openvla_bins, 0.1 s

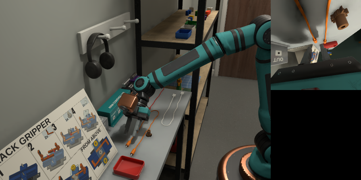R -22 187 1039, -29 90 -34, 92 15 -37, 29. Camera 682, -3 -89 -45

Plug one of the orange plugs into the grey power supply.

127 134 128 128 128 128 68
